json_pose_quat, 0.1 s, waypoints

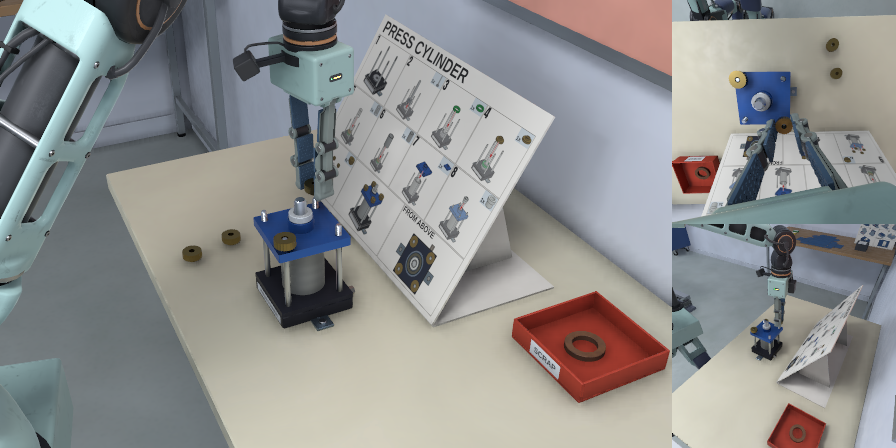R 421 344 960, 0 0 -100, -44 90 0, 26. Base. Camera 256 -566 1474, 17 83 -54, 98 -21 -1
{"arm": {"position": [0.421, 0.344, 0.960], "rotation": [0.000, -0.228, 0.974, 0.000], "gripper": 0.026}, "base": [0.000, 0.000, 0.000]}

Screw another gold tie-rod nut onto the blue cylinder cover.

{"arm": {"position": [0.421, 0.345, 0.957], "gripper": 0.000}}
